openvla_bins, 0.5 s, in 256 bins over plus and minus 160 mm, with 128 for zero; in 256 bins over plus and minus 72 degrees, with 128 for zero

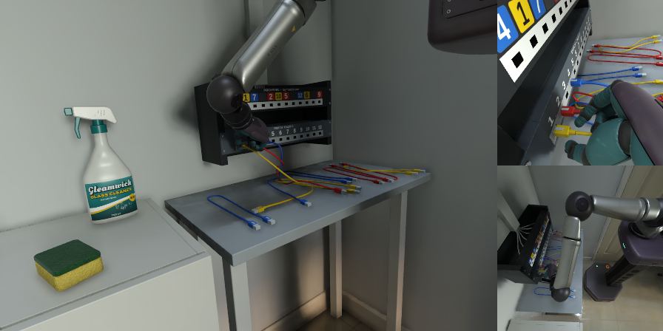R -9 -56 766, -26 59 76, 89 -15 43, 9, tips 15 30 124, 15 64 125, 7 43 72, -10 40 65, -22 39 58. Base. Camera 1031, -8 -98 -20

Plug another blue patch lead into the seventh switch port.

133 115 115 128 126 128 22 128 128 128 128 128 128 127 128 128 128 128 129 128 128 129 128 128 128
